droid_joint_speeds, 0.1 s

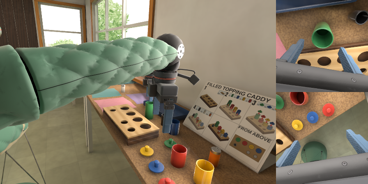R joints 115 52 -101 92 -75 98 -140, 814 -354 1016, 0 0 -100, 0 -100 0, 110. L joints 99 32 -90 85 97 -96 53, 882 128 924, 0 0 -100, 0 -100 0, 82. Torso joints 456. Base. Camera 676 -787 1235, 14 95 -29, 99 -13 5

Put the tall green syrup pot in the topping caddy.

[0.00, 0.00, 0.00, 0.00, 0.00, 0.00, 0.00, 0.00, -0.10, 0.00, -0.02, -0.02, -0.08, 0.08, -0.03, 0.25, 0.000, 0.000, 0.000, 0.00]
